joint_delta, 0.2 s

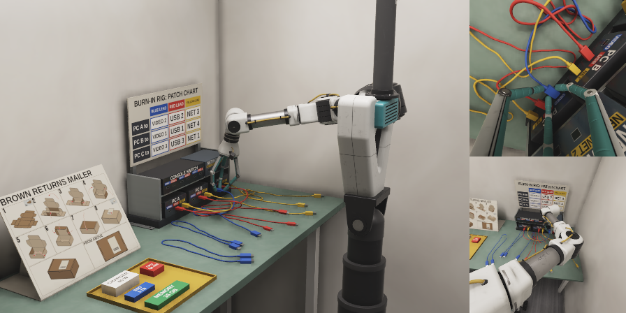R joints 73 46 -83 73 75 -69 19, 726 -384 59, 22 2 -98, 96 17 22, 24, tips 0 -15 200, 19 14 202, -14 10 202. Torso joints 416. Base. Camera -510 1583 781, 50 -83 -25, -86 -51 0

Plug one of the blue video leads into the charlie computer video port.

R500499500498501500498482t500505500i499500500m507497498 B500500500
